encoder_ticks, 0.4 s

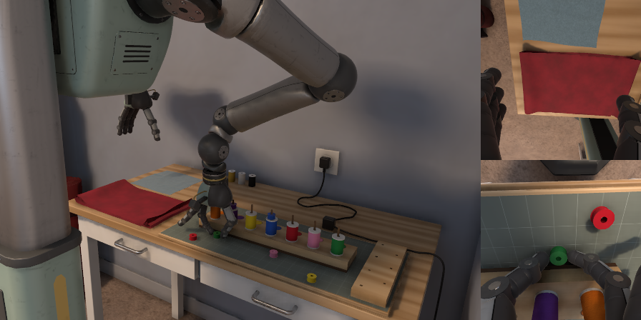R joints 64 27 -113 109 -60 -39 74, 346 -92 28, 11 3 -99, -7 100 2, 21, tips 0 -23 146, 23 99 133, 0 15 147, -23 101 131. L joints 102 55 -120 108 -68 0 -128, 480 319 213, 0 0 -100, 0 -100 0, 126, tips 0 76 145, 23 -74 147, 0 -74 147, -23 -74 147. Torso joints 824. Base. Camera -423 -632 501, 82 50 -28, 53 -85 3
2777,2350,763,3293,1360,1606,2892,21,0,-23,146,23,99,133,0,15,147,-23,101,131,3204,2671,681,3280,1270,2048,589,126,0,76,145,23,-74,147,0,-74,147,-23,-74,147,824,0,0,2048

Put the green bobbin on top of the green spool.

2774,2353,762,3290,1375,1606,2881,2,0,-15,144,23,98,133,0,6,144,-23,99,133,3204,2671,681,3279,1270,2048,589,126,0,76,145,23,-74,147,0,-74,147,-23,-74,147,824,0,0,2048
